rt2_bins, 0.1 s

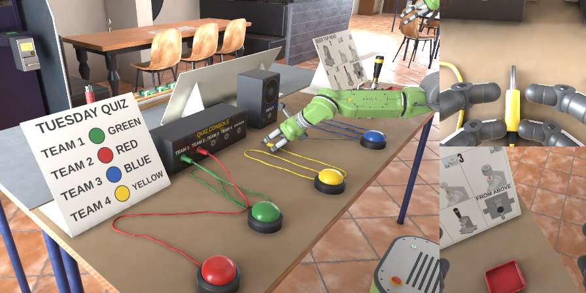R 437 -522 356, 64 -30 -71, -43 -90 0, 126, tips 18 -74 147, 18 74 147, -18 74 147, -18 -74 147. L 590 398 14, 68 1 -73, 1 -100 0, 19, tips 18 17 130, 18 -18 130, -18 -12 131, -18 12 131. Base. Camera 16 1352 546, 58 -68 -44, -76 -65 0

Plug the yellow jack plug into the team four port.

0 128 128 128 128 128 128 0 128 128 128 128 128 128 128 128 128 128 128 128 128 128 136 128 128 128 215 128 128 128 128 128 128 128 128 128 128 128 128 128 128 128
